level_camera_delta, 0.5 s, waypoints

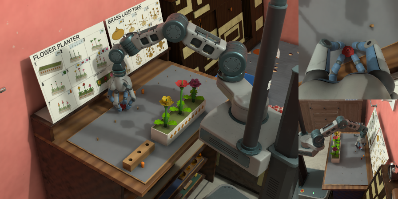R -119 1052 1481, 5 99 -9, -95 8 32, 37, tips 0 -28 157, 28 0 157, 0 27 157, -28 0 157. Camera 1089, 0 57 82, 100 -1 0

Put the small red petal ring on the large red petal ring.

R546426482500496500485t500502499i497500499m500497499r503500499
